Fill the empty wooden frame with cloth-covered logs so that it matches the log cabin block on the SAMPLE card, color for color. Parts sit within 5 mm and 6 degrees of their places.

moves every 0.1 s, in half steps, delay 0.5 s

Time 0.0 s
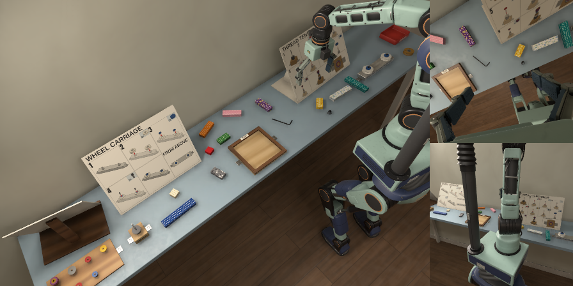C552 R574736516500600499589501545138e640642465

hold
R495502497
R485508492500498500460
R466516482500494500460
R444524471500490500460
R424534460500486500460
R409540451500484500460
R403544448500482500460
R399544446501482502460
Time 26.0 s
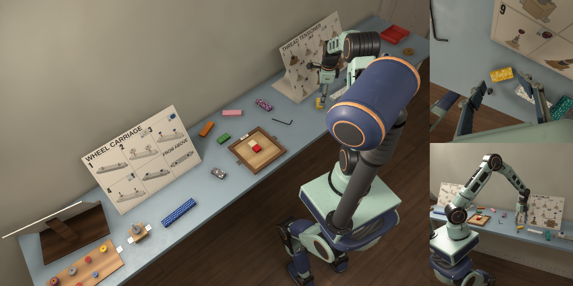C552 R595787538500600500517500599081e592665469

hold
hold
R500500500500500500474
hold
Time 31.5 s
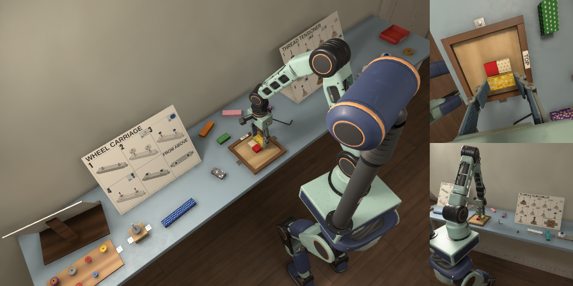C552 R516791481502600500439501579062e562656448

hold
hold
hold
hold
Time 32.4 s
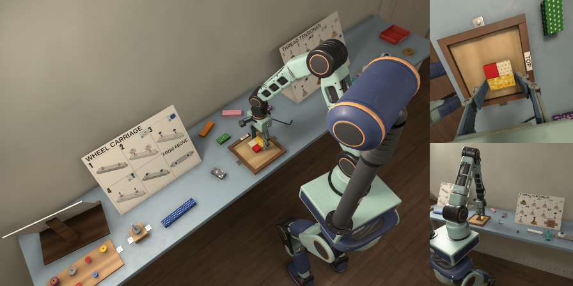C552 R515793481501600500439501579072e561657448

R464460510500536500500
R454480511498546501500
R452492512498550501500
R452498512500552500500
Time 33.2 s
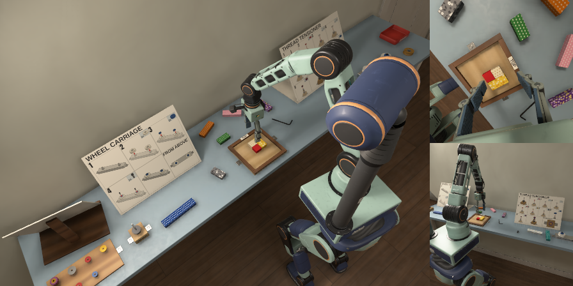C552 R507778483500600499466501594081e562653443

R452500512501550502500
R452500512501550502500
R452498512501550502500
R452500512500550500500
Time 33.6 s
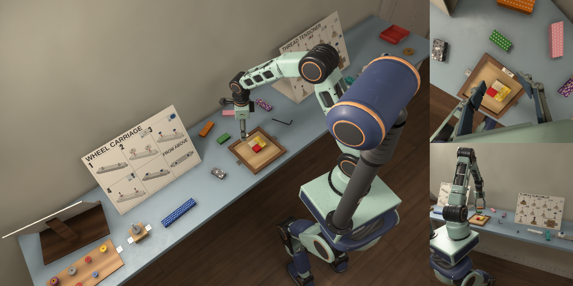C552 R496778485501600499506501600081e554657443

R452504512500550500500
R458514509501544502500
R467524507501536502500
R478532505500524500500
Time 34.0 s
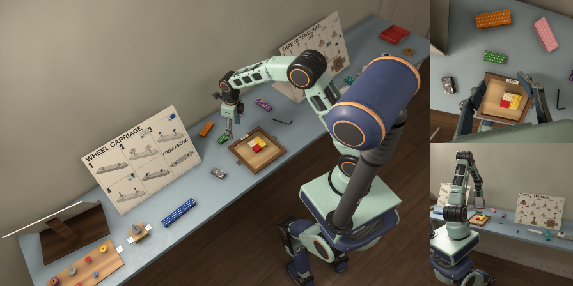C552 R485777488500600500543501590081e546662443

R487536503500512500500
R496526501501504502500
R500510500
R500502500
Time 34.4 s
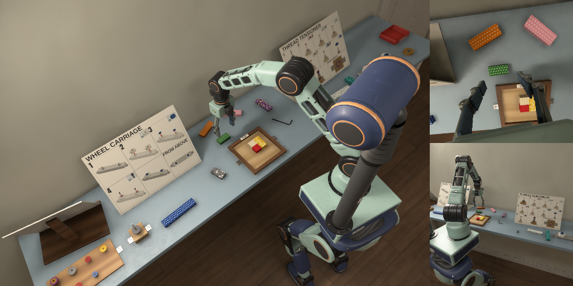C552 R476779490500600500572500569081e538668444

R500502500500500500500
hold
R500500500
hold
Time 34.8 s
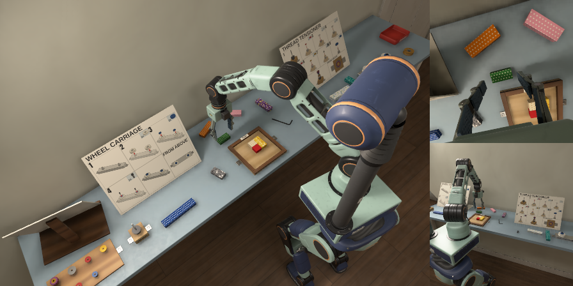C552 R473786491500600500578500563081e533673445

hold
R500508500
R500518500
R500530500
R500536500
R500532500
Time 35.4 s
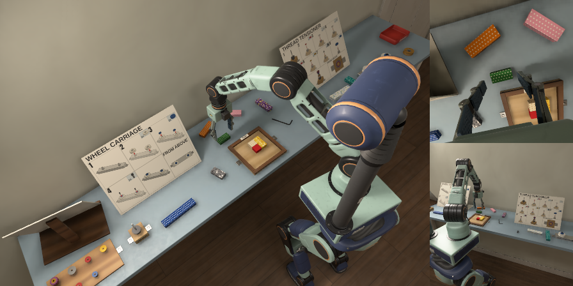C552 R473786491500600500578500563081e533673445

R500522500
R500512500
R500506500
hold
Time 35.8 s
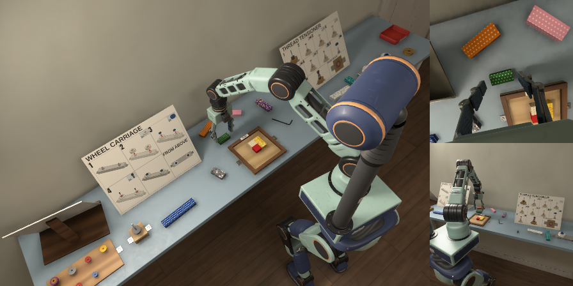C552 R473792491500600500578500563081e532675446

R500500500500502500474
hold
hold
hold
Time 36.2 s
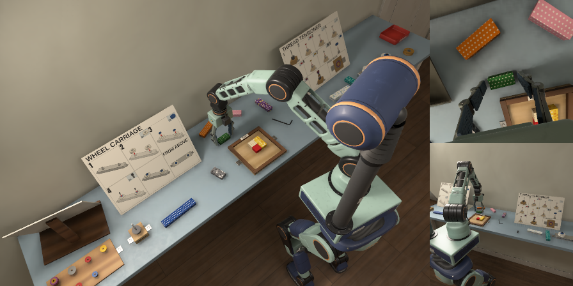C552 R473795491500600500578500563081e531677447

hold
hold
hold
R500500500500500500504
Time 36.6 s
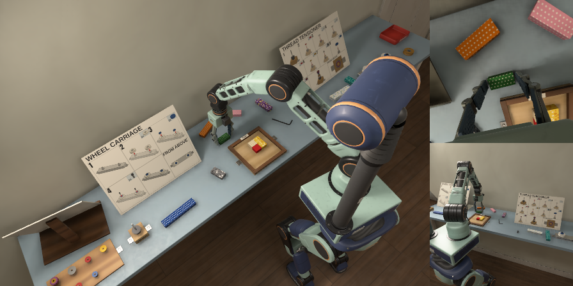C552 R473795491500600500578500562063e531677447

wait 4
R500488500
R500474500
R503452500
R507436499
R525430489
R543440479
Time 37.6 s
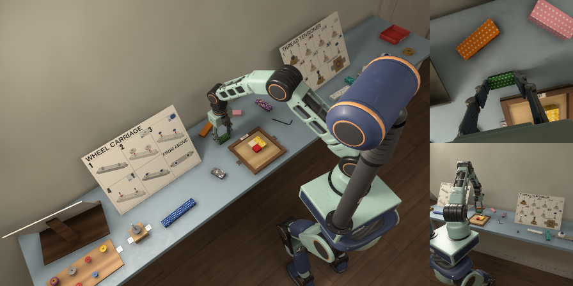C552 R473795491500600500578500562062e531676446

R571462466
R593484455
R605496450
R605498450500502497500
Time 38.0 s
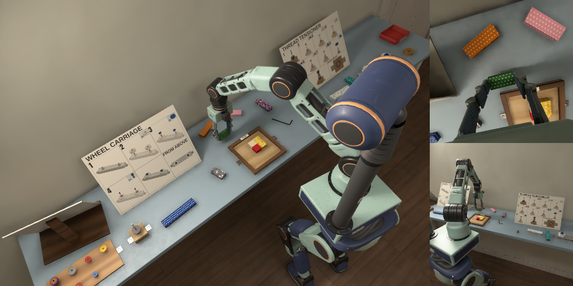C552 R474783491500600500578500562062e536669443

R603500451
R599504453
R584518460
R562534471
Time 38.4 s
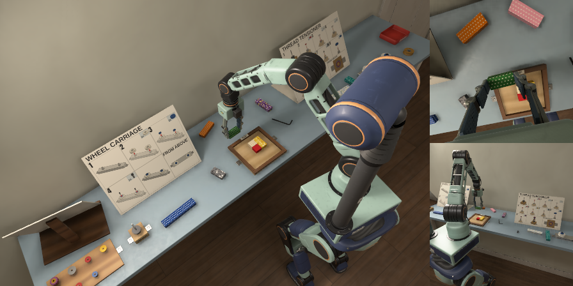C552 R488777484499600500579501562062e546659438

R535542483
R515538493
R505526496
R502514499
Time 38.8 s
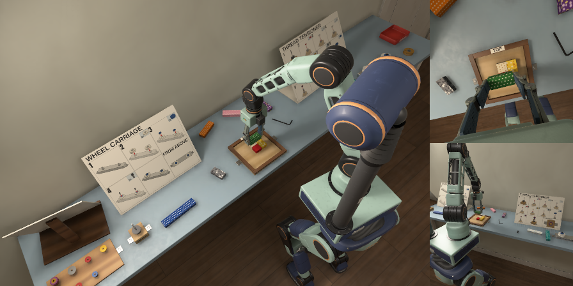C552 R513777471499600501579500561062e562648428

hold
hold
hold
R497502500498502501500
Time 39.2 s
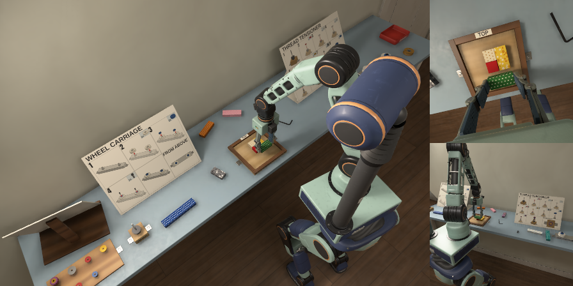C552 R520786468500600500579499561062e561649430

R497508500
R498512501498502501500
R500512500
R500510500
R500508500
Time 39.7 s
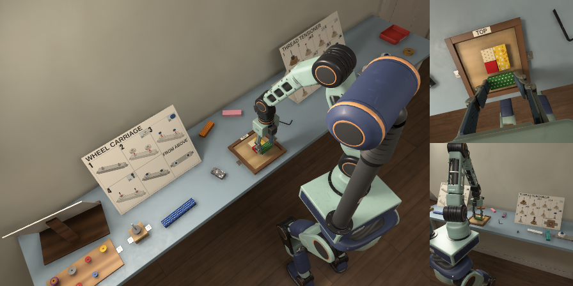C552 R520787468500600500579499561062e560649430

R498508501
R498510501
R498512501
R500512500
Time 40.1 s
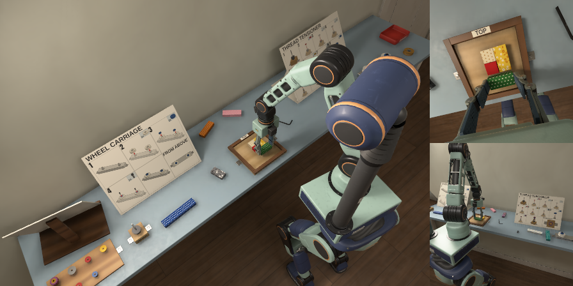C552 R520789468499600499580501560062e559650432

R500508500
R498506501
R500506503500500500510
hold
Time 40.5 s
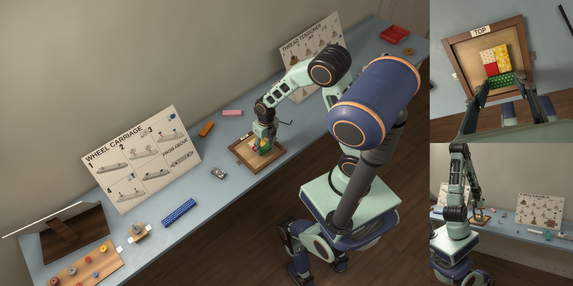C552 R520791468499600499580501560062e558651433

R500500500
hold
hold
hold
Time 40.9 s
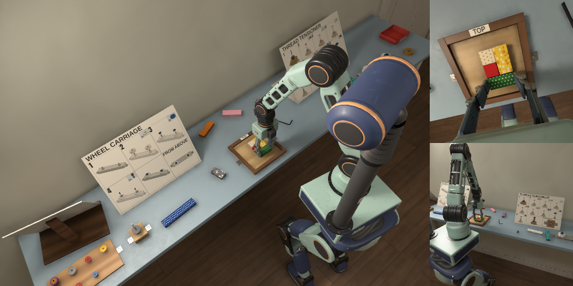C552 R519793469499600499580501560062e556652434

R500490500
R501476502500500500540
R501456504500504500540
R500442513500508500538
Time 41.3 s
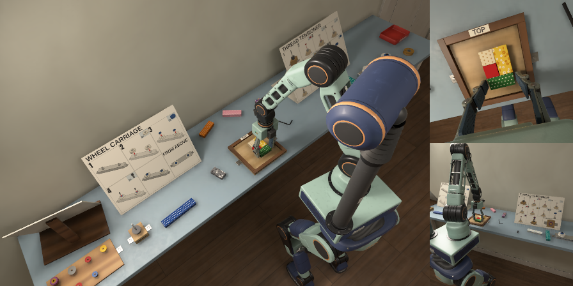C552 R519793469499600499580501560072e556652434

R501446536502520499500
R504460560500534497500
R505478577499544498500
R507492586500548500500
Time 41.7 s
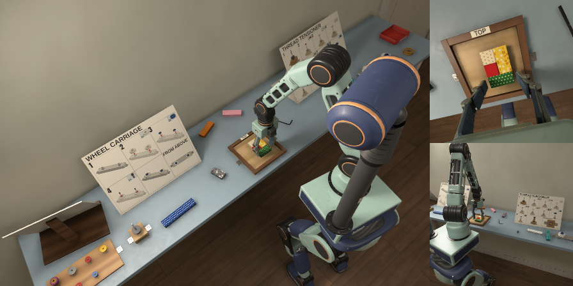C552 R520788469499600499581501559086e559650432

R509500587500550500500
R509502587500550500500
R507502586503550500500
R507500586503550500500
